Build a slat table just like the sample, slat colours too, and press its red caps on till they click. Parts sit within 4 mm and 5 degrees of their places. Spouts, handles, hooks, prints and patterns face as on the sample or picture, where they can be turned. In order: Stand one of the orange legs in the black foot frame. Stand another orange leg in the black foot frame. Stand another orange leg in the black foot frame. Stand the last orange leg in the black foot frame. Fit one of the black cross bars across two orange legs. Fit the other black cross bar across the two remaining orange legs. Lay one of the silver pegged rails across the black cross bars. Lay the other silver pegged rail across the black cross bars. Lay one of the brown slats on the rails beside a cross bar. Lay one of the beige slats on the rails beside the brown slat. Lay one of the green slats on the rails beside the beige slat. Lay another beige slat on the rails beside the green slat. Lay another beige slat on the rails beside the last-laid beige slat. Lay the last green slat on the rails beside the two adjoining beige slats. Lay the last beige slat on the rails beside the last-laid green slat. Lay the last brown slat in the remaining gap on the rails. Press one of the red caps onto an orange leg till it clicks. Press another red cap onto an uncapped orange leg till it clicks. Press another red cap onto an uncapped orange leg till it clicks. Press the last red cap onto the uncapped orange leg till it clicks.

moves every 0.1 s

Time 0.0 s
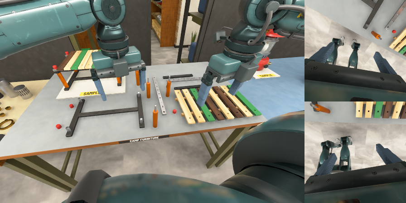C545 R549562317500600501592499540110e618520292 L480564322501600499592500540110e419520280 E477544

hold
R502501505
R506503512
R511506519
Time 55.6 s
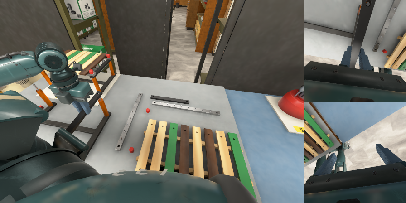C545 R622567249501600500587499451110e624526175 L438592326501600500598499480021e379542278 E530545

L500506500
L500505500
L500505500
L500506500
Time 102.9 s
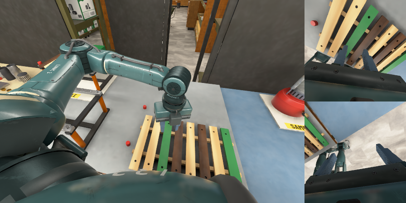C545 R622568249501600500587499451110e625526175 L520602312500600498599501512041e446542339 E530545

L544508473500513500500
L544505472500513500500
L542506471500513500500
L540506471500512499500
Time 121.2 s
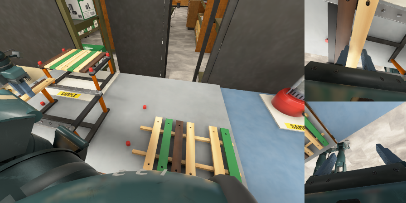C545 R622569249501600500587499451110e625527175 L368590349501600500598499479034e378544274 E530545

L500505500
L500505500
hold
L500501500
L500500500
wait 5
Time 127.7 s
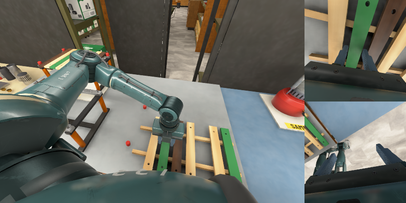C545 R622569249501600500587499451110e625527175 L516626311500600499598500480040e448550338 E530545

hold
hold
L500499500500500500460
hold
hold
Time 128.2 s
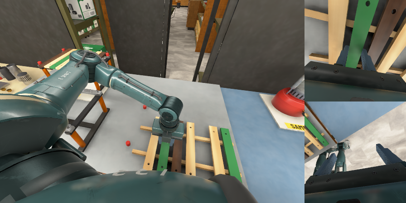C545 R622569249501600500587499451110e625527175 L516626311500600499598500480034e448550338 E530545

L500500500
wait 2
L500490500
L498479500
L487472504
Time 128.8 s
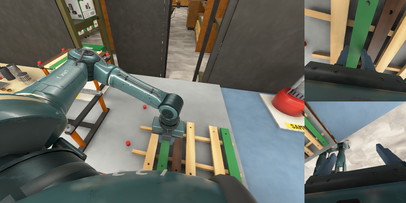C545 R622569249501600500587499451110e625527175 L515621311500600499598500480034e447548338 E530545

L473471507
L460473510
L454477512
L451478513
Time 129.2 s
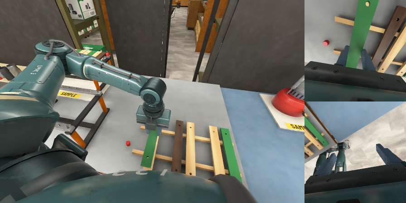C545 R622569249501600500587499451110e625527175 L500610315501600499598499479034e428542334 E530545

L450478513e442488473
Re500499500 L450478513e445489467
L451479513501500501500
L450479513
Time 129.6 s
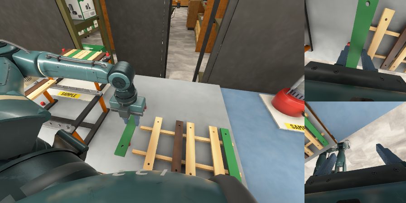C545 R622569249501600500587500451110e625527175 L479601321501600499598499479034e403538320 E530545

L450478513
L450479512
L450479513
L450479514
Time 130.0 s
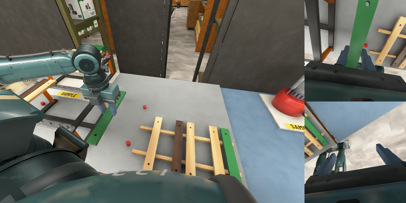C545 R622569249501600500587499451110e625527175 L458592326501600500598499479034e387540299 E530545

L449481514
L448486514e486511463
L447492514e490512467
L446497514e492510469
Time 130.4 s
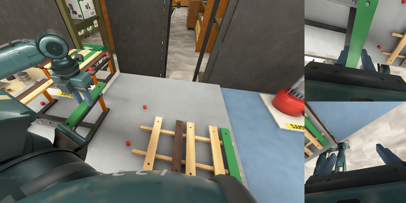C545 R622569249501600500587499451110e625527175 L436585332502600500598498479034e380544282 E530545

L446499514e495506475
L446500514500500501500e496504479
L446501513e497498483
L446501514e498494488
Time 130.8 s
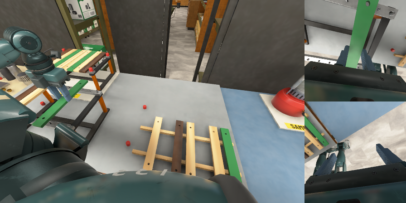C545 R622569249501600500587499451110e625527175 L412585338502600500598498479034e378546272 E530545

L446500514
L446500514
L447500514
L454501513
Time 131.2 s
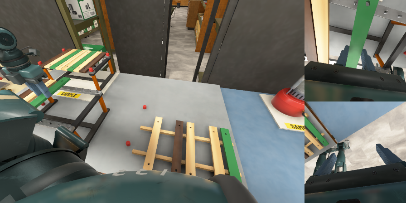C545 R622569249501600500587499451110e625527175 L389585343502600500598498479034e377544270 E530545

L461502512
L475507508500500501500
L487511504
L496508502e500503501
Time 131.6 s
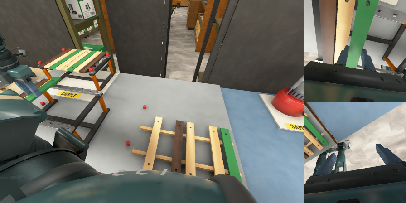C545 R622569249501600500587499451110e625527175 L377588347501600500598499479034e378543271 E530545

L499503501500500500500e500503500
Le500501501
hold
hold
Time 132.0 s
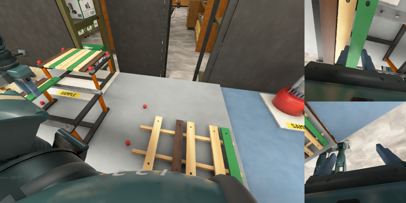C545 R622568249501600500587499451110e624526175 L377588347501600500598499479034e378542272 E530545

L501501501
L501502501
L500503500
L500504500
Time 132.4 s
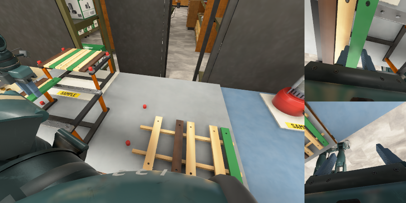C545 R622568249501600500587499451110e624526175 L377589347501600500598499479034e378542272 E530545

L500505500
L500506500
L500505500
L500499500
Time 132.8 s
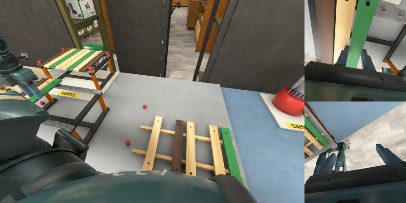C545 R622568249501600500587499451110e625526175 L377591347501600500598499479034e378543272 E530545

hold
hold
hold
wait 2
L500498500
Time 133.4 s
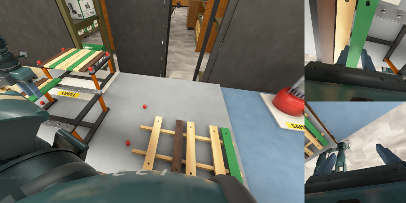C545 R622568249501600500587499451110e624526175 L377590347501600500598499479034e378542272 E530545

L500497500
L500497500499500500500
L500497500
L500497500
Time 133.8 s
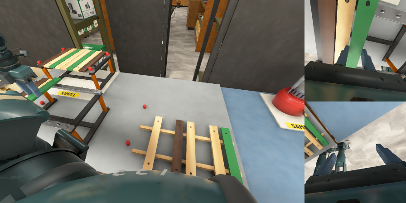C545 R622568249501600500587499451110e624526175 L377588347501600499598498479034e378542272 E530545

L500497500
hold
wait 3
L500501499
L500503499
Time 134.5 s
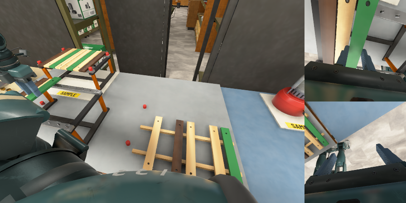C545 R622568249501600500587499451110e624526175 L377588347501600499598499479034e378542272 E530545

L499504500
L500505500
L500506500
L500506500
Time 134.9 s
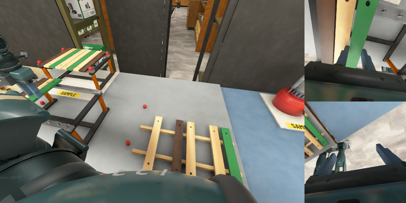C545 R622568249501600500587499451110e624526175 L377590347501600499598499479034e378542272 E530545

hold
L500500500
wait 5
L500500500500500500510
L500500500500500500506
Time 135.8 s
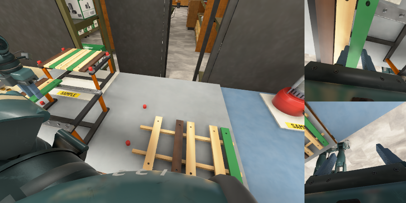C545 R622568249501600500587499451110e624526175 L377591347501600499598499479035e378542272 E530545

hold
hold
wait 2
L500490500
L503482500
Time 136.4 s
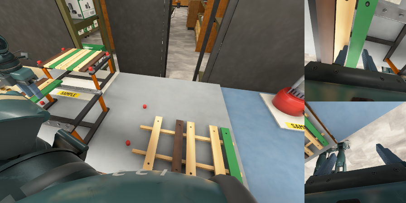C545 R622568249501600500587499451110e625526175 L377589347501600499598499479040e378542272 E530545

L518484497
L535491494
L545498492
L550503491e500503499
